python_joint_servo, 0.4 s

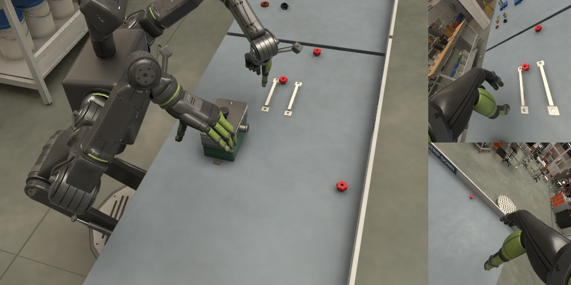R joints 138 69 -84 102 -83 105 -146, 379 -356 355, 0 0 -100, 100 0 0, 96, tips 15 -12 123, 21 106 124, 4 106 125, -13 107 122, -28 104 102. L joints 126 13 -128 88 115 -104 160, 461 170 123, -1 3 -100, 24 -97 -3, 44, tips 15 -17 125, 24 -77 125, 6 -76 125, -10 -40 66, -21 -39 60. Torso joints 283. Base. Camera 565 -1064 1092, -16 68 -72, 98 16 -7
right.servo_j([2.409, 1.209, -1.460, 1.776, -1.441, 1.841, -2.553])
right.gripper.move(0.096)
right.move_thumb(0.015, -0.012, 0.123)
right.move_index(0.021, 0.106, 0.124)
right.move_middle(0.004, 0.106, 0.125)
right.move_ring(-0.013, 0.107, 0.122)
right.move_little(-0.028, 0.104, 0.102)
left.servo_j([2.196, 0.233, -2.238, 1.539, 2.015, -1.821, 2.791])
left.gripper.move(0.044)
left.move_thumb(0.015, -0.017, 0.125)
left.move_index(0.024, -0.077, 0.125)
left.move_middle(0.006, -0.076, 0.125)
left.move_ring(-0.010, -0.040, 0.066)
left.move_little(-0.021, -0.039, 0.060)
torso.move(0.283)
base.move(0.000, 0.000, 0.000)

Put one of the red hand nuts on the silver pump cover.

right.servo_j([2.409, 1.210, -1.460, 1.777, -1.441, 1.841, -2.553])
left.servo_j([2.078, 0.342, -2.318, 1.338, 1.960, -1.820, 2.775])
left.move_index(0.024, -0.076, 0.125)
left.move_middle(0.006, -0.077, 0.125)
left.move_ring(-0.010, -0.041, 0.066)
